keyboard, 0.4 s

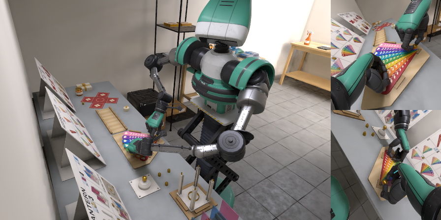R -10 722 979, 0 100 0, -50 0 -87, 6, tips 17 32 106, 18 61 108, 7 45 63, -10 43 56, -22 42 51. L -75 736 860, 12 94 33, 66 17 -73, 0, tips 17 -38 106, 19 -56 108, 6 -43 74, -10 -40 66, -21 -39 60. Base. Camera 747, 3 49 87, 100 -6 0

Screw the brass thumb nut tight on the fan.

R> r2 w1 z6 thumb 0 -3 1 index -1 5 0 middle 0 -2 8 ring 1 -2 7 little 1 -2 6
